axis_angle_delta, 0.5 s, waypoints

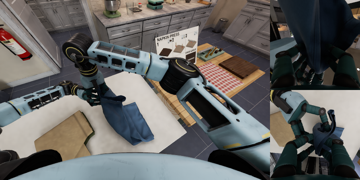R 368 179 255, -4 8 -100, 51 -85 -9, 1, tips 19 -10 128, 19 7 129, -19 8 129, -19 -7 129. L 382 178 205, -25 -97 0, 97 -25 0, 49, tips 19 32 131, 19 -33 131, -19 -33 131, -19 33 131. Base. Head 0 54. Camera 126 3 621, 58 0 -81, 0 -100 0

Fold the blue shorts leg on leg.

right position: 0.0 0.0 0.0; rotation: -0.14 -0.98 -0.11 0.1; gripper: 0.0; thumb: 0.0 2.0 -1.1; index: 0.0 -3.0 -2.1; middle: 0.0 -3.0 -2.1; ring: 0.0 3.0 -2.2
left position: 0.0 0.0 0.0; gripper: 3.1; thumb: 0.0 -0.9 -0.1; index: 0.0 1.3 -0.2; middle: 0.0 1.4 -0.2; ring: 0.0 -1.4 -0.2
base: 0.0 0.0 0.0
head: -0.1 0.0
